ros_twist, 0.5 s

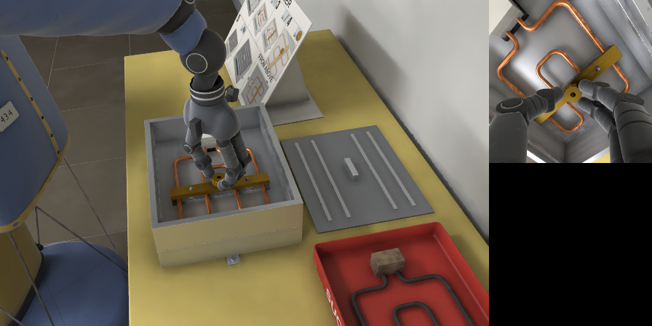R 637 -165 925, 1 0 -100, 87 -49 1, 22, tips 0 -22 177, 15 22 179, -15 23 178. Camera 795 -887 1580, -11 75 -65, 99 10 -5

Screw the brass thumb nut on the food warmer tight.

twist: {linear: {x: 0.000, y: -0.002, z: -0.002}, angular: {x: 0.00, y: 0.00, z: 0.12}}
gripper: {position: 0.003}
thumb: {thumb_x: 0.000, thumb_y: 0.033, thumb_z: -0.015}
index: {index_x: 0.000, index_y: -0.025, index_z: -0.009}
middle: {middle_x: 0.000, middle_y: -0.024, middle_z: -0.010}
